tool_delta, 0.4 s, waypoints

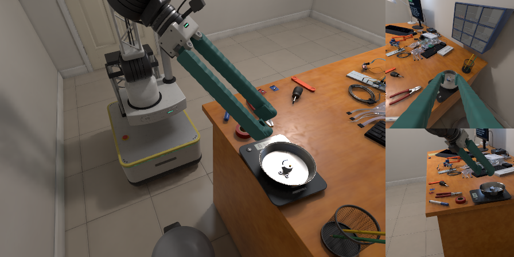R 148 399 416, 67 69 -27, -38 0 -93, 45. Camera 589, -5 71 71, 100 7 0

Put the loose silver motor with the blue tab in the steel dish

R500500497499498500500
